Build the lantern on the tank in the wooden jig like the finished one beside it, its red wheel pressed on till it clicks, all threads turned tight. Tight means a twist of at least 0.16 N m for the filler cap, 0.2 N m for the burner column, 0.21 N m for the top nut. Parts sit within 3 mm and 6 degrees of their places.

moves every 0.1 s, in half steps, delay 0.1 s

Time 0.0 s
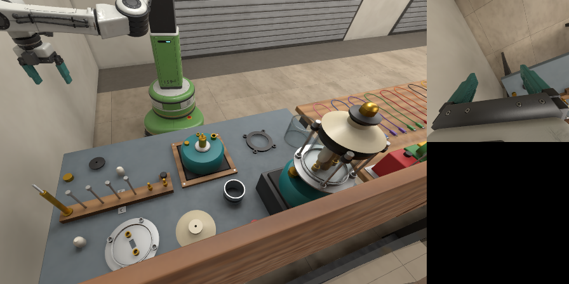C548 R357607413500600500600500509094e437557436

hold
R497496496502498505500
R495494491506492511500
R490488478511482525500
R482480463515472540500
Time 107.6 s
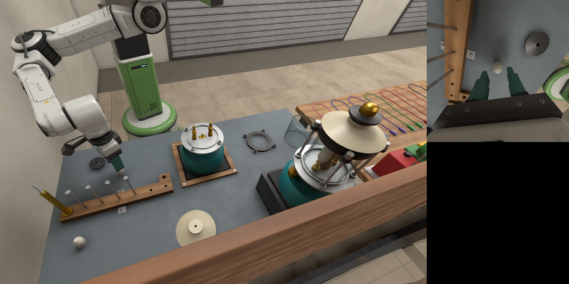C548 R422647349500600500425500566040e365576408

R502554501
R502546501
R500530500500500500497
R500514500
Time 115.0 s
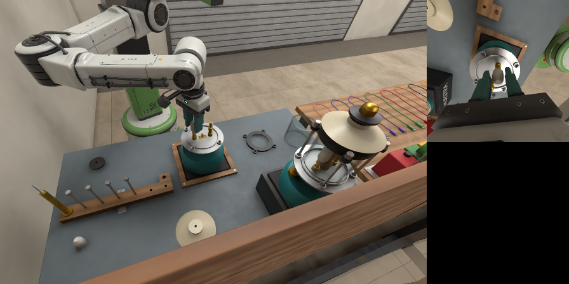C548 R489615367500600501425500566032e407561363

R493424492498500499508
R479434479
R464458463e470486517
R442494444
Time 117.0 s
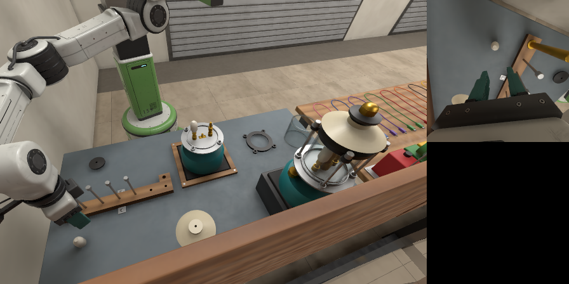C548 R416635295501600501425500566040e392569373

R470556466
R486544482
R497528492
R502514496
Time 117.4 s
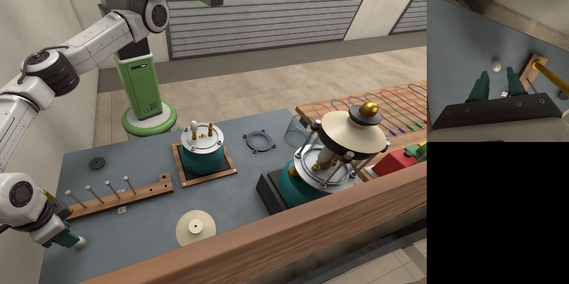C548 R412645290500600500425500566040e398574370

hold
hold
hold
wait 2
R502512501500500500497
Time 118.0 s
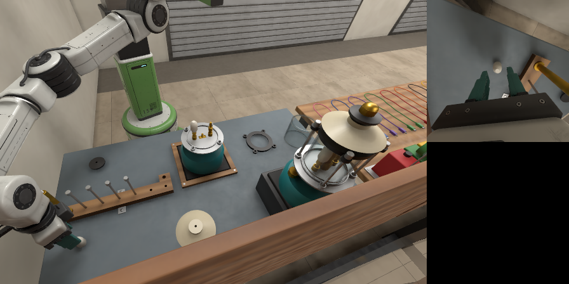C548 R412646290500600500425500566040e398574370

R504528500500500500496
R504548500
R502554501
R499548502
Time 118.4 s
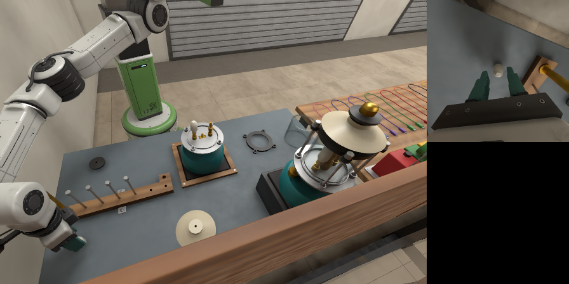C548 R412653290500600500425500566038e400577370

R500530500499500502497
R500514500
hold
hold
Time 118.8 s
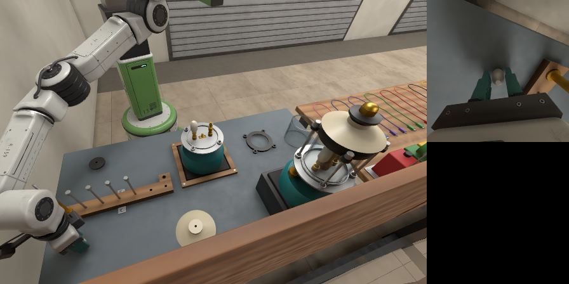C548 R412659290499600500425499566033e402580369

R500498500500500500497
R500498500500500500496
hold
R500500500498500499497
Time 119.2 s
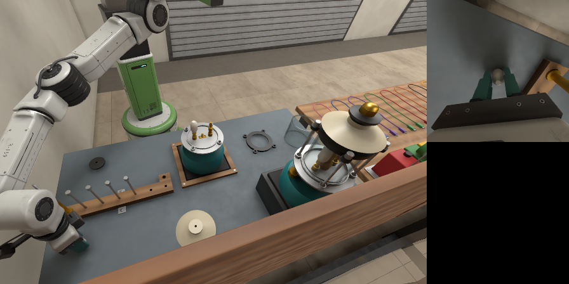C548 R413658290499600500425499566029e402580369

hold
R499500502501500498497
hold
R502498501500500500497
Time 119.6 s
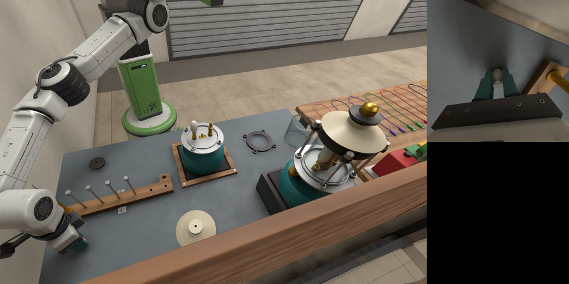C548 R412659290500600500425500566023e402581370

hold
hold
R498500499500500500496
R500500500500500500509
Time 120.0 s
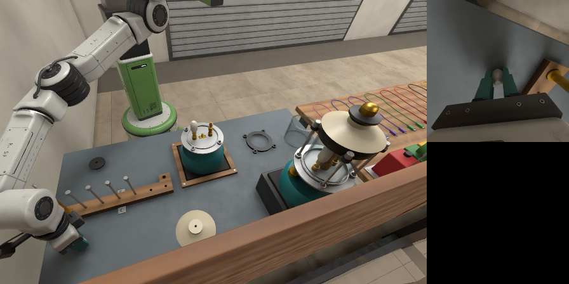C548 R413658290500600500425500566023e402580370

hold
hold
hold
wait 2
R500484500
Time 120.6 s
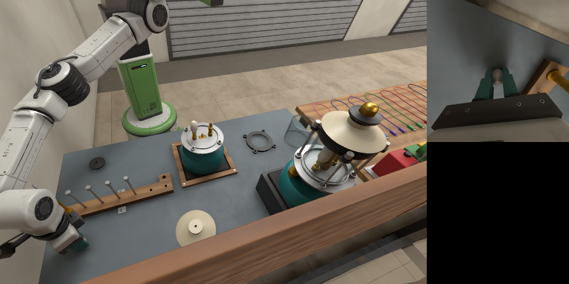C548 R413659290500600500425500566023e402581370

R501464503
R510436511
R528418524
R553416547
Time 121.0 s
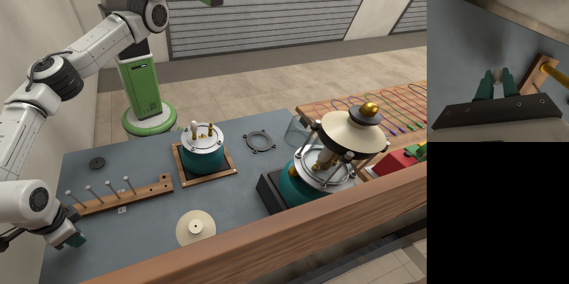C548 R415647292500600499425500566023e396575372

R574430568
R586442580
R592446582e474484519
R594448583e484484510
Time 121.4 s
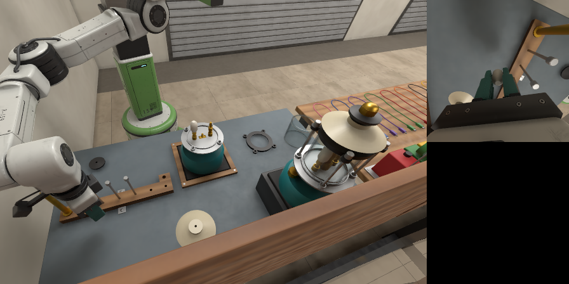C548 R430635305500600499425500566023e389570376

R594448583e495484502
R591448584
R594450583
R594448583
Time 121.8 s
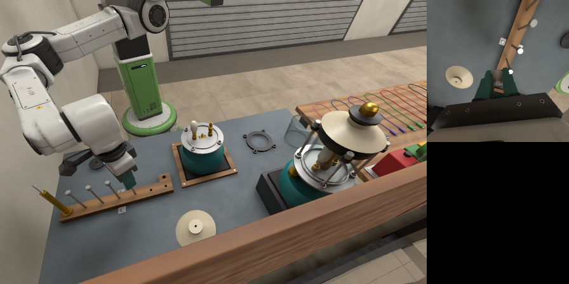C548 R451623325500600499425500566023e387565377

R594448583
R594448583
R594448581
R594448581
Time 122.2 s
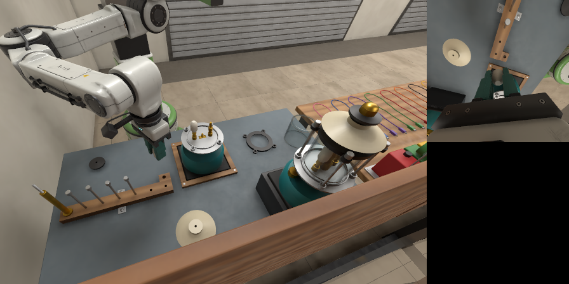C548 R470612342500600499425500566023e393559371

R592448582e563476459
R592450582e571478456
R591450580
R584454576
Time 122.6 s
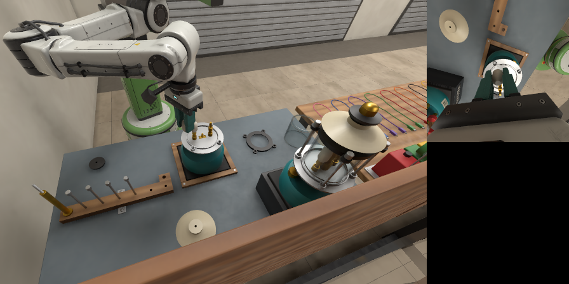C548 R487603357500600499425500566023e403555365

R574464568
R558490551
R540516536
R522530519
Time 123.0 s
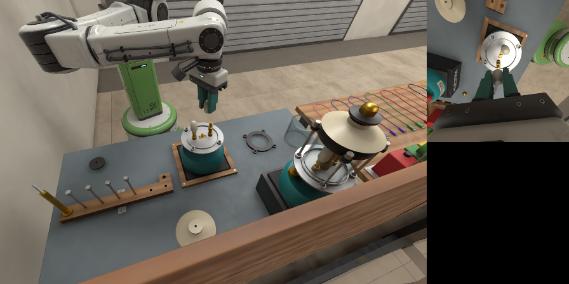C548 R502599370500600500425500566023e421551358

R509526509
R501516503
hold
hold
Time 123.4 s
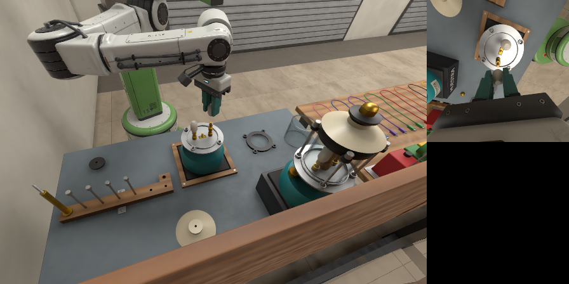C548 R503603371500600500425500566023e422553358

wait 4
R500510500
R500522500
R500532500499500502500
R500532500
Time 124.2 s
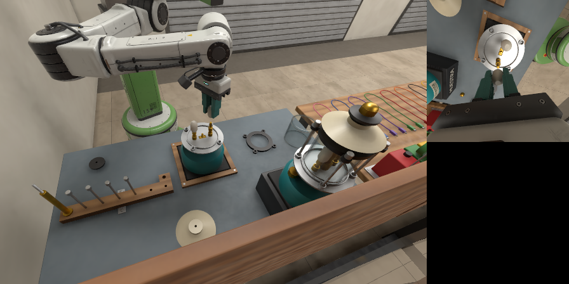C548 R503606371500600500425500566023e422555358

R500530500
R500524500
R500524500
R500526500
